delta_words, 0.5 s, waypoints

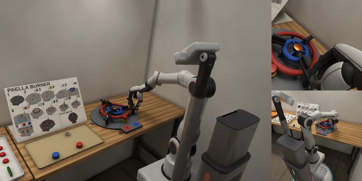R 68 675 1322, -4 100 3, -78 -5 63, 17, tips 21 45 177, 34 85 178, 9 82 178, -14 57 91, -30 56 82. Base. Camera 760, 5 39 92, 99 -12 0

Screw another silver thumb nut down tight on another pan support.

R right 1 down 1 near 1 cw 15 close 17t505543482i496478492m499481490r500501492l500502494 B500500500
